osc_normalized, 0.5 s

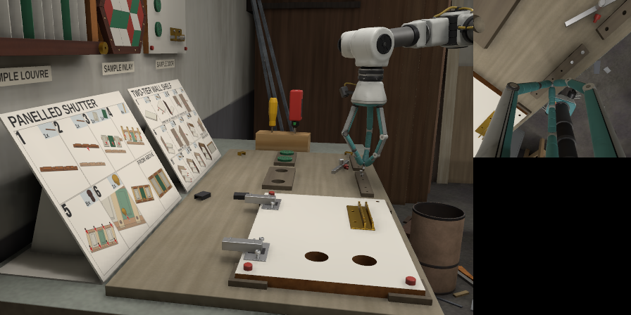R 257 -472 88, 0 0 -100, -98 20 0, 5, tips 0 -8 199, 8 5 200, -8 5 200. Base. Camera 890 503 360, -28 -93 -23, -96 29 1

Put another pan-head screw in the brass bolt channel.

[0.410, 0.601, 0.017, -0.003, 0.001, -0.147, 1.00, 0.000, -0.006, 0.007, 0.000, 0.000, 0.000, 0.000, 0.000, 0.000, 0.000, 0.000, 0.000]
